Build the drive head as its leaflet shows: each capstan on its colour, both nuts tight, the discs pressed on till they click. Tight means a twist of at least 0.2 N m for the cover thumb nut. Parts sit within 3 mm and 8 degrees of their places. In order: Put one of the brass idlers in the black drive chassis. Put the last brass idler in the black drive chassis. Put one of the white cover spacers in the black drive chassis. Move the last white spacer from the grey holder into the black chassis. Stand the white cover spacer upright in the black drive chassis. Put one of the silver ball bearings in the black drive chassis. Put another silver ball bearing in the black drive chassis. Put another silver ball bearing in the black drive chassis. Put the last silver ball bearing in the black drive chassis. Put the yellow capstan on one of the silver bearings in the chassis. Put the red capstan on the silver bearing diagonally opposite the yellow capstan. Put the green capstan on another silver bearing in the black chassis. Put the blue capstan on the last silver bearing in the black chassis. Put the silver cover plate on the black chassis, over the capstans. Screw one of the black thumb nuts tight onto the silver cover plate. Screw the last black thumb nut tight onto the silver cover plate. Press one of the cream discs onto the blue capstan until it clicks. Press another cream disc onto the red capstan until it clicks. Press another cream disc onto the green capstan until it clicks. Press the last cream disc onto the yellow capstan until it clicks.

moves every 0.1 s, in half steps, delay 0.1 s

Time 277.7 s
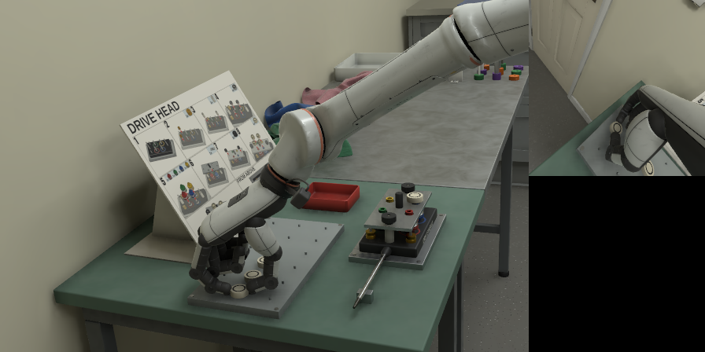C520 R476645505500600500400500509009t524544654i525588656m509561597r486557587l470557578e593535468

R524436511i503483492m500500496r500501496l500501497
R546430521500498500500
R566434529m500501496r500501496l500501497
R580446537499498498500
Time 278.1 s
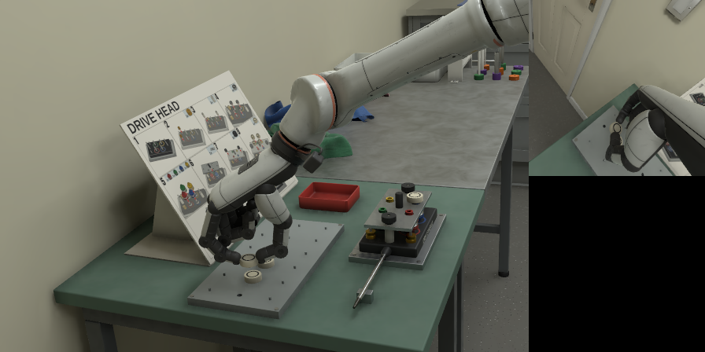C520 R483631509499600500400499509009t524544654i525587656m509561593r486558583l470558575e601532465

R590462542501496497500t502519492i503483492r499502498l500501498
R594480545m500502498r499502499l500501499
R596494544498496497500
R597500545t503519491i504482491r500502499
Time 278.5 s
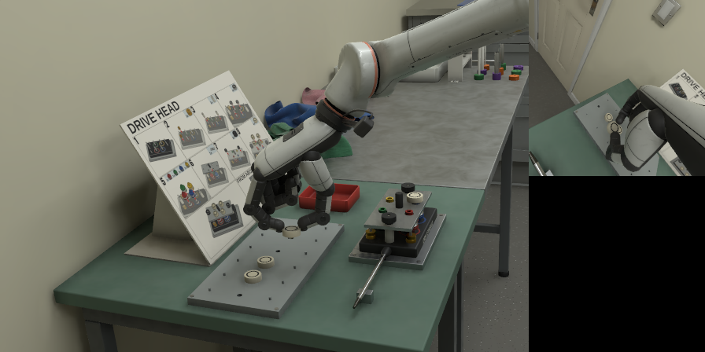C520 R502624518499600501400499507009t524545655i525587657m509563590r486560580l469559573e613530460

R594500545500496496500
R594500545
R597502545500498496500
R597502545498496497500
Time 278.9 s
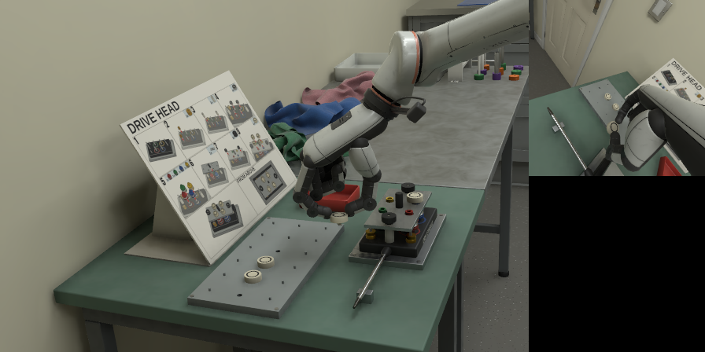C520 R522624528499600501400499504009t524545655i527587657m509564589r486561580l469559572e619529456

R594502545
R592500544500496496500
R587502540
R571510533
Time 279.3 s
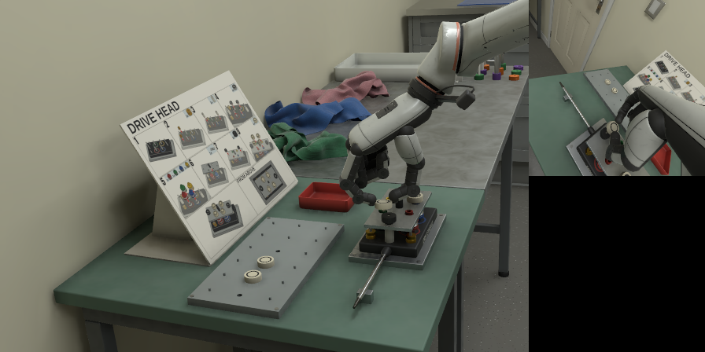C520 R542624537499600500400499501009t524545655i527587657m509564589r486561580l469559572e621529454

R553516524498498497500
R530518514
R513514506
R503510501501500497500
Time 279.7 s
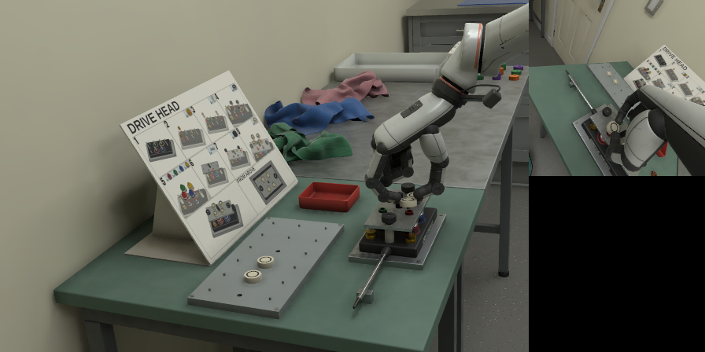C520 R552627542499600500400499500009t524545655i527587657m509564589r486561580l469559572e621529456

R502504499t503515493i501485492m500500499r500501499
Rt502511495i500489494m500501498r499501498l500501499
Rt502509496i500492496m500501499
R500500500r500500499l501500500
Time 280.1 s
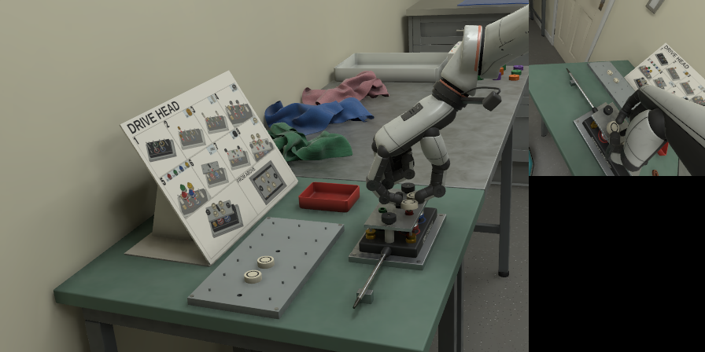C520 R552628542500600500400500501010t525545655i525587657m509564588r485562579l468560572e620529456

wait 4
R499500498
hold
hold
hold
R501498502507500500500
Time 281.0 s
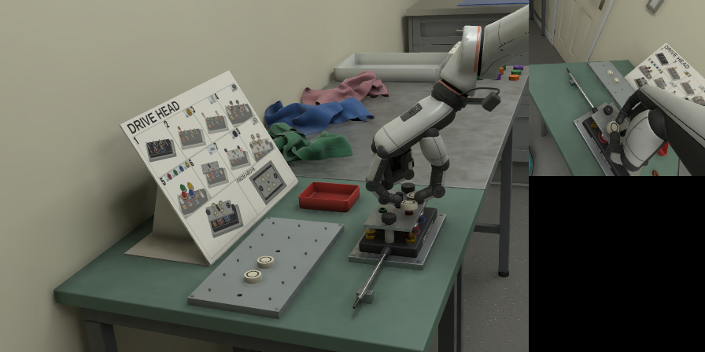C520 R552628542500600500400500501010t525545655i525587657m509565588r486561578l469560572e620529456

R499498503514500500500
R499498503517500501500
R499498503517500501500
hold
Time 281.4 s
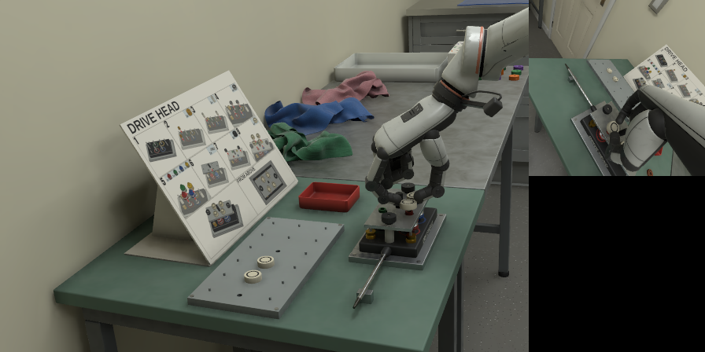C520 R552628543500600508400500501010t525545655i525587657m509565588r486561578l469560572e622529453

R500498500503500501500
R500500500
hold
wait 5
R503500501503500501500
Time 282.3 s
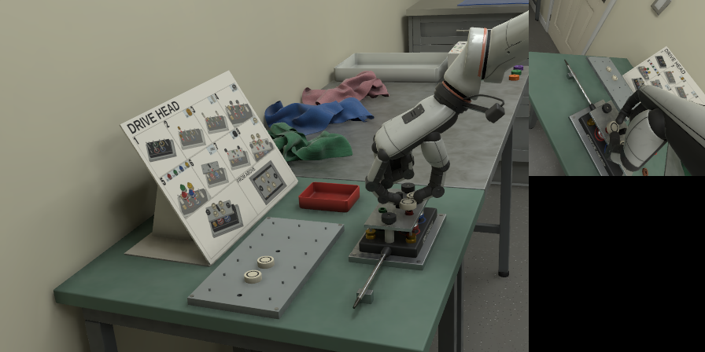C520 R552628543500599513400500501010t525545655i525587657m509565588r486561578l469560572e623529451

R503506501
R500510500500500500500
R499512498t500508497m500499501r499500501
R499510498
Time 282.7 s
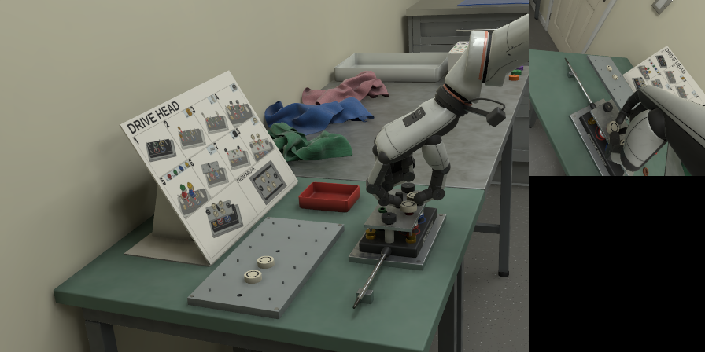C520 R552630544499599513400499501010t525545655i525587657m509565588r486561579l469560572e623529451

R500510500
R500516500t501510496i502490495
R502520499t501513495i502488494
R502520499t501515494i502487494
